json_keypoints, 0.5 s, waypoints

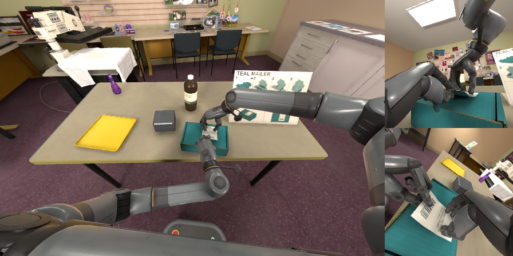R 573 -42 807, -5 1 -100, 13 99 0, 32, tips 17 23 123, 26 71 124, 6 71 124, -15 71 121. L 503 -31 816, 88 -4 -47, -41 -55 -72, 0, tips 16 -40 123, 24 -50 125, 6 -44 64, -13 -42 57. Base. Head 6 49. Camera 128 8 1309, 66 6 -75, 10 -100 0
{"right": {"points": [579.5, -42.9, 927.1, 570.1, -67.6, 807.2, 576.9, -16.3, 807.3], "thumb": [16.6, 22.6, 123.3], "index": [25.7, 71.1, 124.2], "middle": [5.6, 70.6, 124.1], "ring": [-14.8, 71.5, 121.2]}, "left": {"points": [397.7, -26.1, 872.8, 499.1, -36.1, 808.7, 507.4, -25.0, 823.2], "thumb": [15.8, -39.9, 123.0], "index": [23.7, -49.5, 124.6], "middle": [5.6, -44.4, 64.3], "ring": [-13.5, -42.1, 57.4]}, "base": [0.0, 0.0, 0.000], "head": [0.097, 0.850]}

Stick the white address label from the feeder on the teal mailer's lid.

{"right": {"points": [579.0, -45.2, 915.1, 569.8, -70.3, 795.1, 577.6, -17.6, 795.3], "thumb": [16.6, 22.6, 124.1], "middle": [5.6, 71.2, 124.6], "ring": [-15.1, 71.5, 121.3]}, "left": {"points": [397.0, -26.0, 873.3, 498.4, -36.0, 809.2, 506.7, -25.0, 823.7], "thumb": [18.0, -51.8, 119.0], "index": [22.7, -42.7, 121.7], "middle": [5.6, -44.7, 64.9], "ring": [-13.5, -43.1, 56.4]}, "head": [0.095, 0.849]}
